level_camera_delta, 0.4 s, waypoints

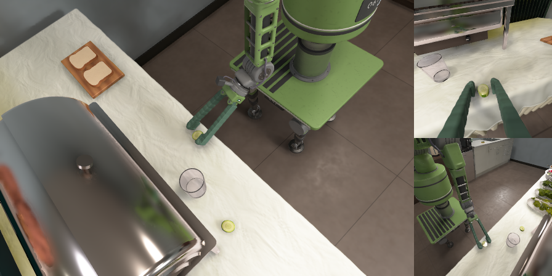R -161 900 476, -70 60 -38, -47 0 88, 52. Camera 927, -12 89 44, 99 14 0

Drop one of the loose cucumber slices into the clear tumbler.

R500500500500501500481
